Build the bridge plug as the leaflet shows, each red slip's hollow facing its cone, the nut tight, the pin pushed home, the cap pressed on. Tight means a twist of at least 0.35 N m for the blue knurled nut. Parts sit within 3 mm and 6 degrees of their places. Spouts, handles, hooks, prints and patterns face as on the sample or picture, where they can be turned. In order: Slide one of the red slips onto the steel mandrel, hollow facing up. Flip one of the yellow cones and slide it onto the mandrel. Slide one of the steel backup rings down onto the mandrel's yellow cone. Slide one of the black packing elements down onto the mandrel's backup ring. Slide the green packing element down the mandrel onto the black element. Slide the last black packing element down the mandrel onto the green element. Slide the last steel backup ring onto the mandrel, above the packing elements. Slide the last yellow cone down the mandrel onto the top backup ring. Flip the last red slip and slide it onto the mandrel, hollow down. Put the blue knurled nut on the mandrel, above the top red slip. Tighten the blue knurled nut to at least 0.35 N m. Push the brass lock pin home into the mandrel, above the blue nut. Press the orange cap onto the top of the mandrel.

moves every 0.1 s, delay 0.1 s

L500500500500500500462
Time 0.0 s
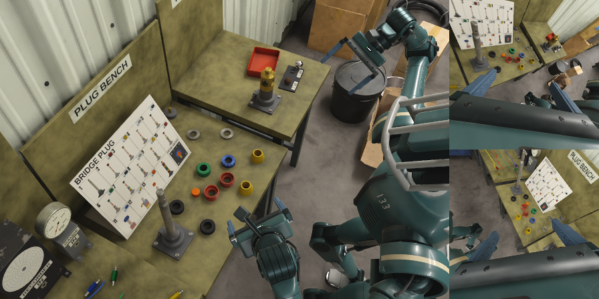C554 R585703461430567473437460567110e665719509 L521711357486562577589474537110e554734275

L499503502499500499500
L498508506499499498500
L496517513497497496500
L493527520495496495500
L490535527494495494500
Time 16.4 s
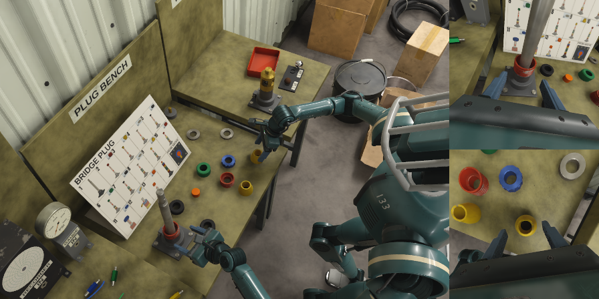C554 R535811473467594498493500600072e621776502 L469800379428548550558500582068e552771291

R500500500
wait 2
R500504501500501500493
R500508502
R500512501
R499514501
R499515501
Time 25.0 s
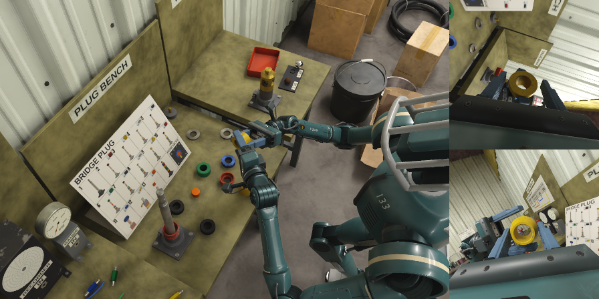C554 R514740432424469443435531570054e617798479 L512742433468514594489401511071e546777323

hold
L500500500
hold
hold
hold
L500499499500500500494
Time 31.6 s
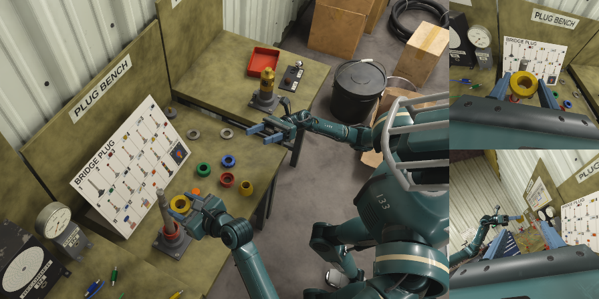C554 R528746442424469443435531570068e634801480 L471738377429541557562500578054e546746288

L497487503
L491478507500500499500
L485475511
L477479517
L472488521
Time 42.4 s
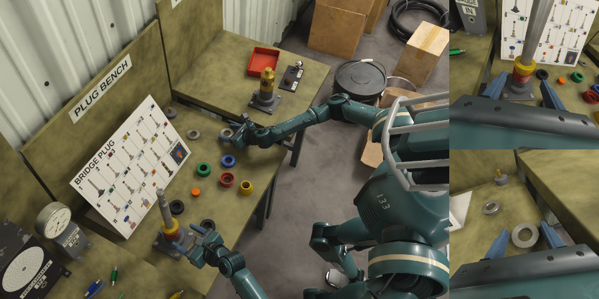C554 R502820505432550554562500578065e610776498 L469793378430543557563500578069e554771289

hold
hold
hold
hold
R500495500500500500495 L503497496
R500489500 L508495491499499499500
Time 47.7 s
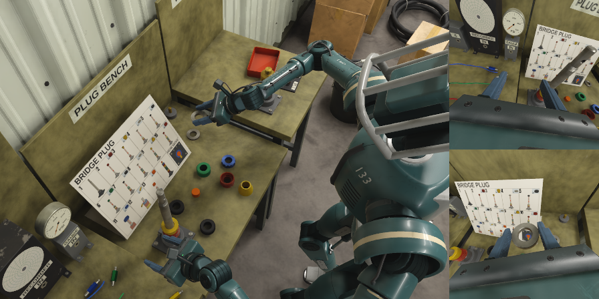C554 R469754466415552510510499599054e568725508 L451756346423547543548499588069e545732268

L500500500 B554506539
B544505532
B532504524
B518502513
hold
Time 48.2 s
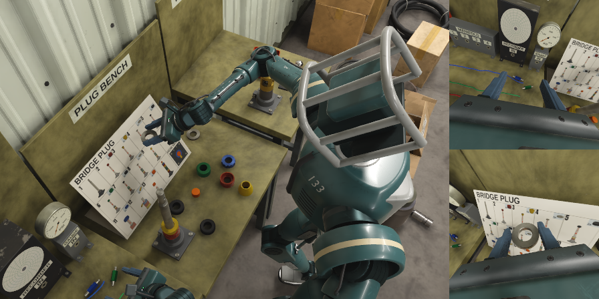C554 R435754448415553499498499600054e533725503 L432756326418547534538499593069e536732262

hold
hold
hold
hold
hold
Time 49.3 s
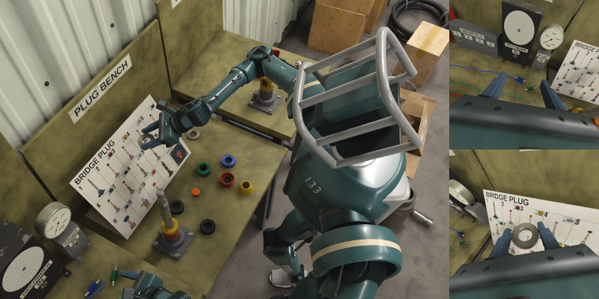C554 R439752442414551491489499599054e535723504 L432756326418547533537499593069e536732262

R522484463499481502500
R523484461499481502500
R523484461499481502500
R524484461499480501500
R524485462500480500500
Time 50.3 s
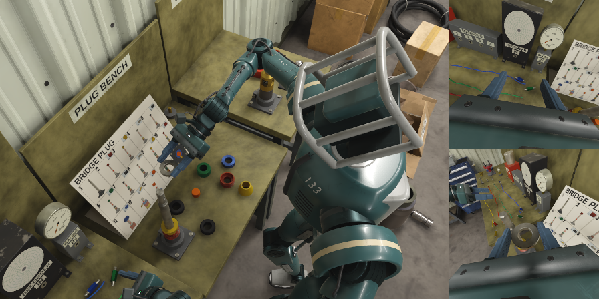C554 R464736404438548438429499571054e532716504 L432756326418547533537499593069e536732262

R511494490501494498500
R506497495500497499500
R503498497
R501499499500499500500
hold
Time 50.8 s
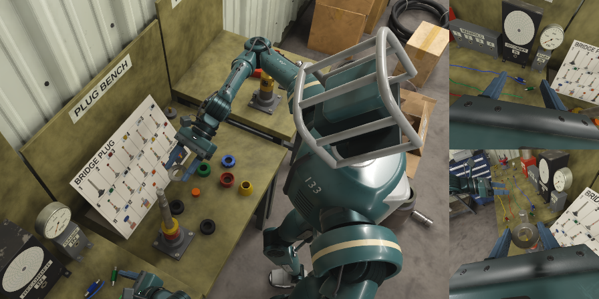C554 R469733399444550433423500564054e531715504 L432756326418547533537499593069e536732262

hold
hold
hold
R497497497
R493493492
R485491482
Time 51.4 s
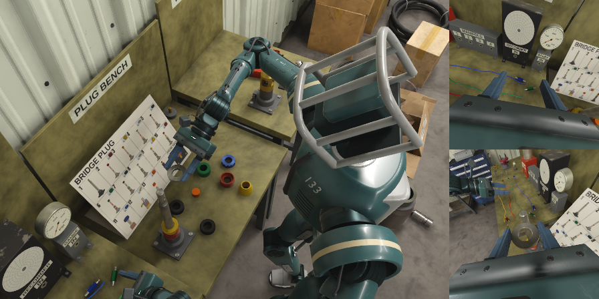C554 R467732398445550433423500564054e529715502 L432756326418547533537499593069e536732262

R478492474
R477496472
R480502477
R488512486
R495520494
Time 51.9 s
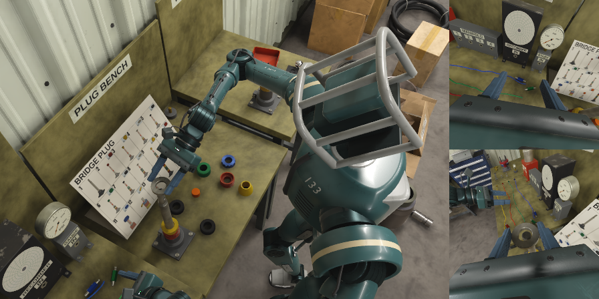C554 R457732386445550433423500564054e516719492 L432756326418547533537499593069e536732262

R499525498
R500527500
R501528500
R501528500
R501531500
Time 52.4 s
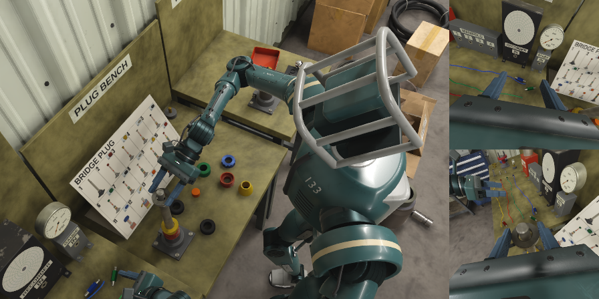C554 R457746386444550433423500564054e518726491 L432756326418547533537499593069e536732262

R501536500
R501541500
R501542500
R502543500
R502543500
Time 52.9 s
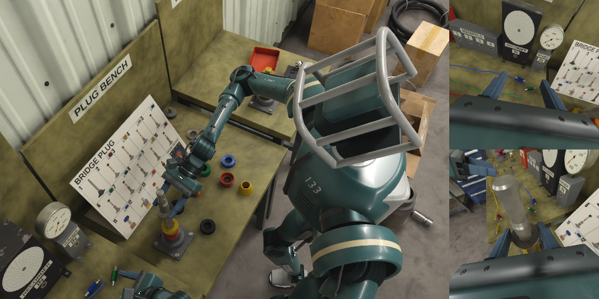C554 R457767386444549433423500564054e522735489 L432756326418547533537499593069e536732262

R502542500
R502538500
R502530500
R502521500
R502514500
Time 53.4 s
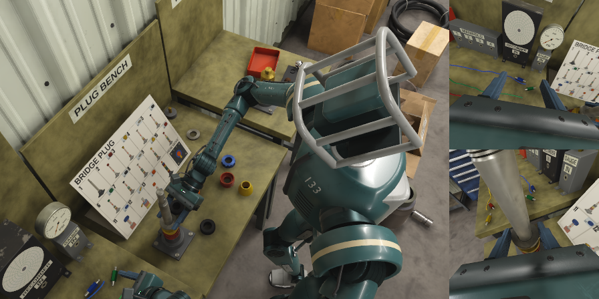C554 R456785386444549434424500564054e525743486 L432756326418547533537499593069e536732262

R503510500
R503506500
hold
hold
R502500500500499499515
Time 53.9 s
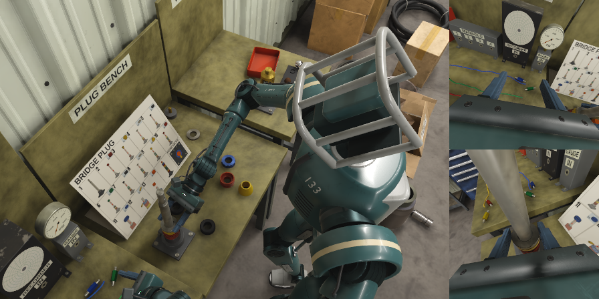C554 R456788386444549434424500565054e525745485 L432756326418547533537499593069e536732262

hold
hold
R500499500
hold
hold
R503499504
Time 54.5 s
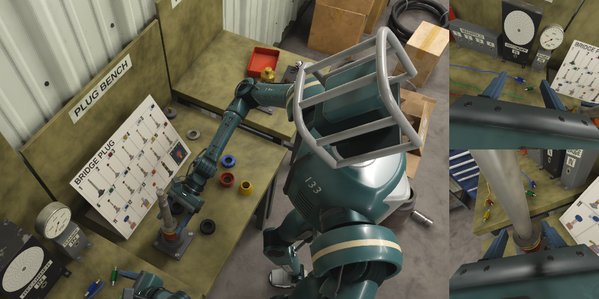C554 R457788386445550433423500564069e525744486 L432756326418547533537499593069e536732262

R508498510
R515497519e518497517
R522496526500500500503
R529499527500501500500
R533504524501501499500
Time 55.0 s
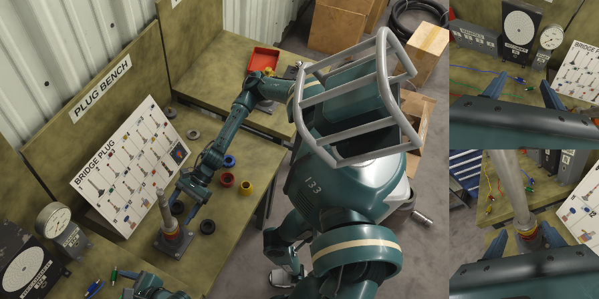C554 R466787396444550434423500564072e535742495 L432756326418547533537499593069e536732262

R539513517502502498500
R542520512502502498500
R542525507503504497500
R536527505505505496500
R524525501505504496500
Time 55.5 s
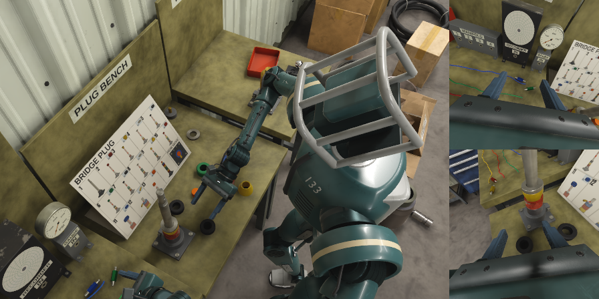C554 R487797402443556440427500569072e551746499 L432756326418547533537499593069e536732262

R512524499504503497500
R502526495502502498500
R496527492
R495521492
R496513495
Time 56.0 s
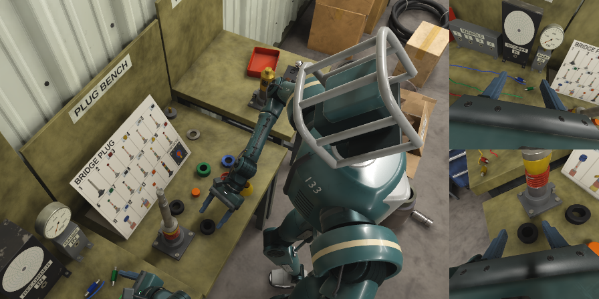C554 R488810400443560444429500571072e553753493 L432756326418547533537499593069e536732262

R498507498
R498503499e502504497
R499501499
hold
hold
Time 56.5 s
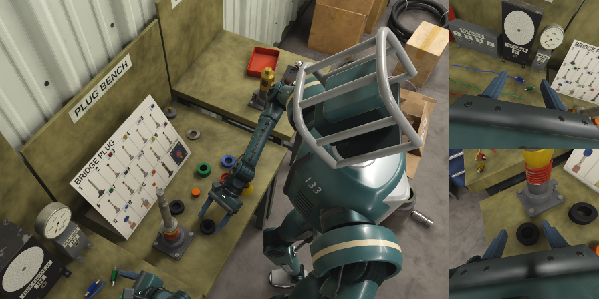C554 R487812399443560444429500571072e553755492 L432756326418547533537499593069e536732262

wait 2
R498504500
R496509500
R495514498
R495515497
R496514497
R497511497
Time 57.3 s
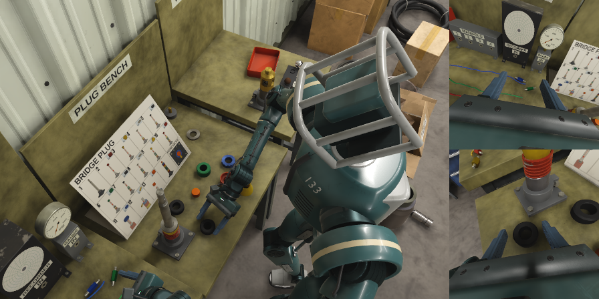C554 R485818398443560444429500571072e552758489 L432756326418547533537499593069e536732262

R498506498
hold
hold
R500500500500500500477
hold
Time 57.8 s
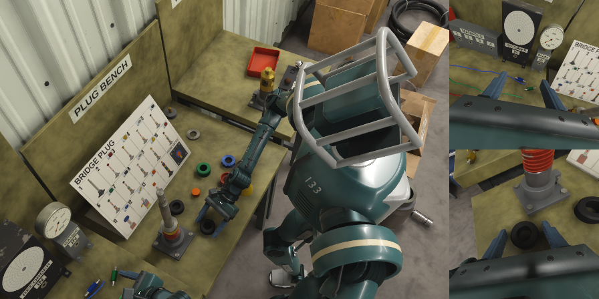C554 R484820397443560444429500571071e552759488 L432756326418547533537499593069e536732262

hold
hold
hold
hold
hold
hold
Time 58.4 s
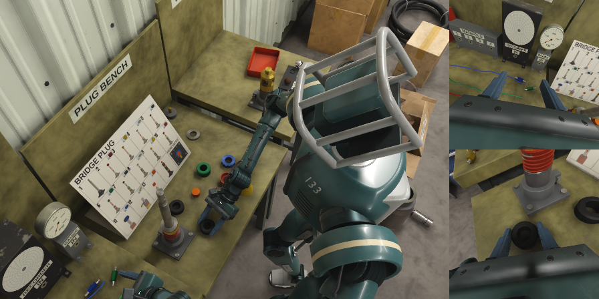C554 R484820397443560444430500571050e552759488 L432756326418547533537499593069e536732262

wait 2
R500494501
R500487501
R500475500
R499464499499499499500
R495455499496498499500
R492450499492496499500
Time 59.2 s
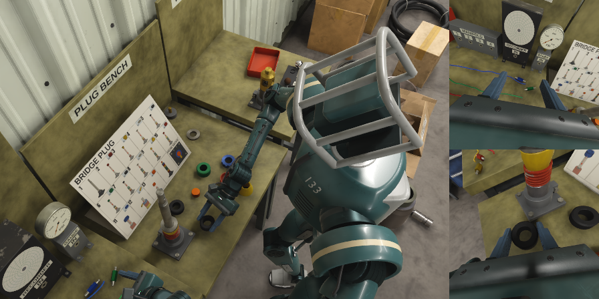C554 R484808397444560442429501570050e548751493 L432756326418547533537499593069e536732262

R490447498489495499500
R489446498487494498500
R487445498487494498500
R486446500489494499500
R486449502495496500500e485464510
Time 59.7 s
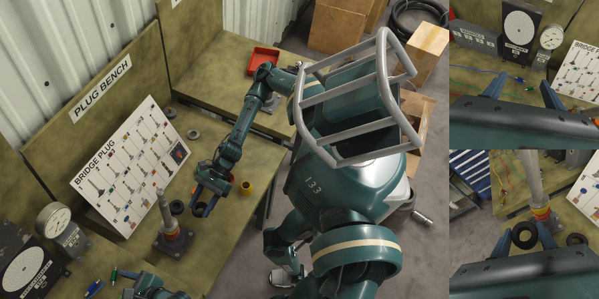C554 R479780396452548426423516561050e538732502 L432756326418547533537499593069e536732262

R487451504501498500500e488467507
R488451504506499501500
R487449505508500502500
R488449505509500502500
R489449505510500502500
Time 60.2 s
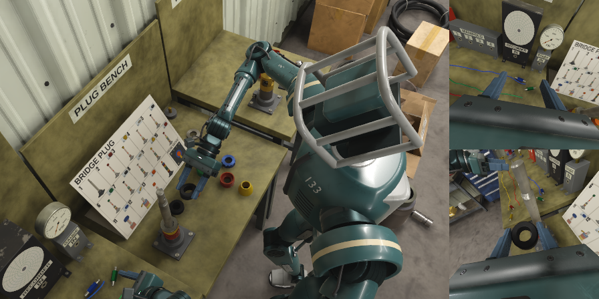C554 R472753398453551428420511560050e532716504 L432756326418547533537499593069e536732262

R490452504510500502500
R492458503508500501500
R494471502506500501500
R496483501
R498492501
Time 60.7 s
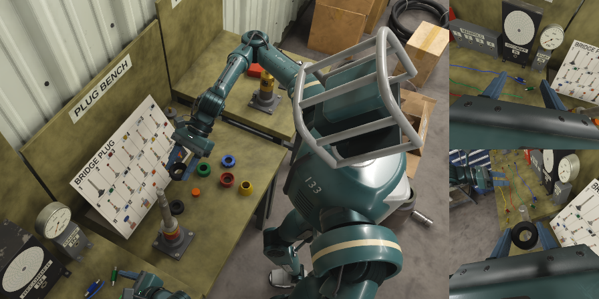C554 R469733400452560436420501560050e527708503 L432756326418547533537499593069e536732262

R499496501501501500500
hold
R499499499
hold
hold
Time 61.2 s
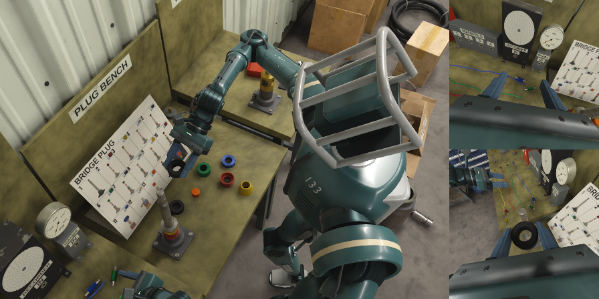C554 R468731400452561437421500561050e527707502 L432756326418547533537499593069e536732262

hold
R497499496
R493499490
R485498480
R479498472500500501500
R478498470
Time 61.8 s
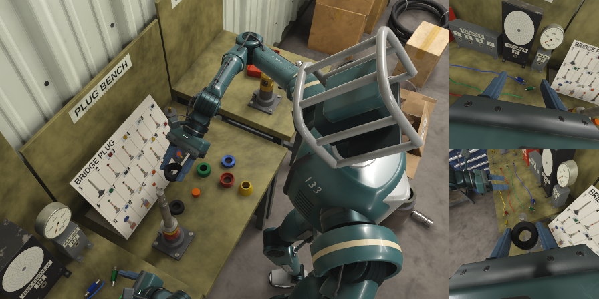C554 R464731395452561437421500561050e518708496 L432756326418547533537499593069e536732262

R481500474
R488508484499500500500
R494518492
R499525498
R500526500
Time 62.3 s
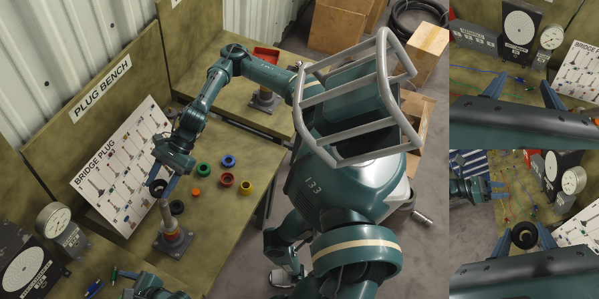C554 R457735385451560436421500561050e512712489 L432756326418547533537499593069e536732262

R501526501
R500527500500500500496
R501530500
R501532500500500500504
R501535500
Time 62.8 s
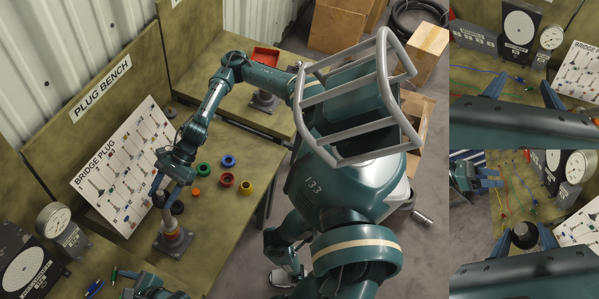C554 R456750385451560436421500561052e514719489 L432756326418547533537499593069e536732262

R501541500
R501543500
R501542500
R501542500501499499504
R501542500
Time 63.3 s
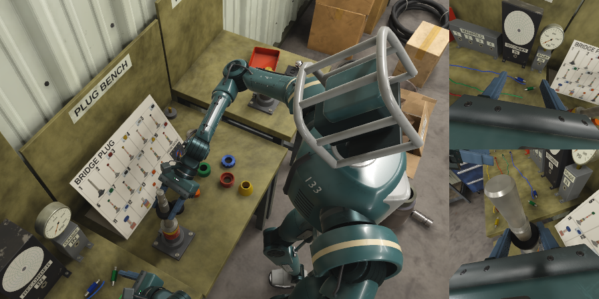C554 R456769385451559436421500561053e516728487 L432756326418547533537499593069e536732262

R502539500
R502536500
R502531500
R502526500
R502521500
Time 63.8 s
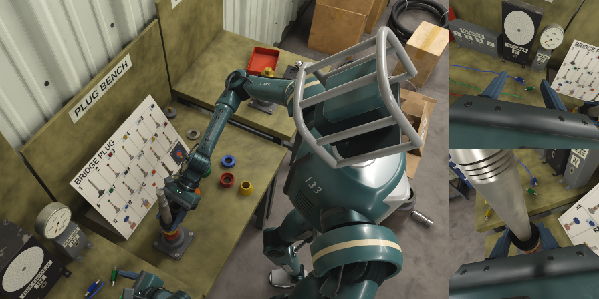C554 R456785385451559436420500561053e517735485 L432756326418547533537499593069e536732262

R502522500501500499500
R502523500
hold
hold
hold
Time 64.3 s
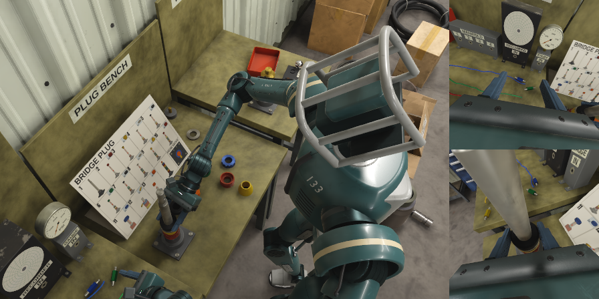C554 R456785385450556434420499560053e518736485 L432755326418546533537500593069e536732262

R501512501502500498500
R501502501500500500500
R500500500
R500500500500500500515
hold
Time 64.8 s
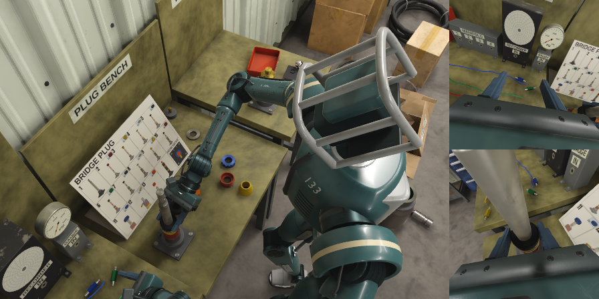C554 R456785385450556434420499560053e518736485 L432756326418547533537499593069e536732262

hold
hold
hold
hold
R504499505
R509498511
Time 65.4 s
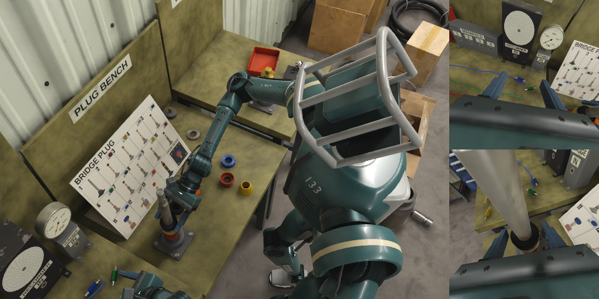C554 R457785386450556434420499560068e519736486 L432756326418547533537499593069e536732262

R516497522
R522496531500500500503
R524498542500504499500
R523501548500509498500
R521505552501513498500
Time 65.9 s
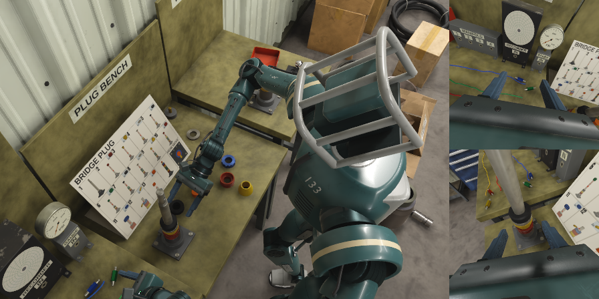C554 R467784404447557438424500565071e533731500 L432756326418547533537499593069e536732262

R518509554501515498500
R517512554501516498500
R517514554501517498500
R517515553501517499500
R517516552501517499500
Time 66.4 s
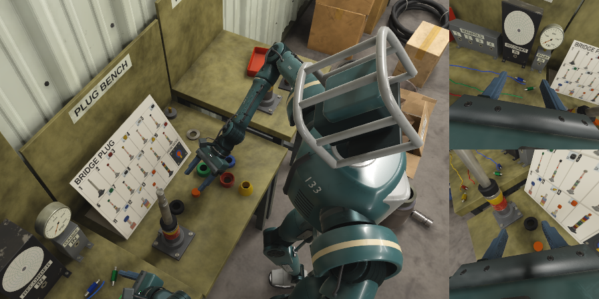C554 R477790432433560456446500584071e554725510 L432756326418547533537499593069e536732262

R518516552501516500500
R517517550500516500500
R514517542500514500500
R509518532500511501500
R501524520500507501500e508515497
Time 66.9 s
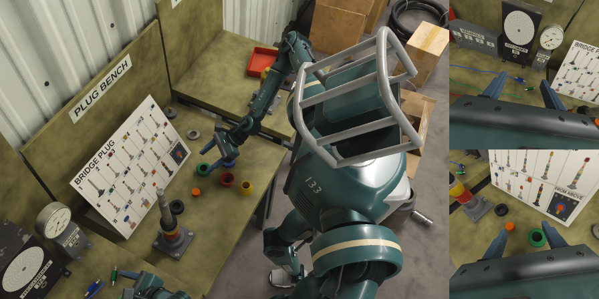C554 R484799455425561475468500595071e563718513 L432756326418547533537499593069e536732262

R495529511500505501500e506528493
R493525504
R494515500
R496508499
R498504499
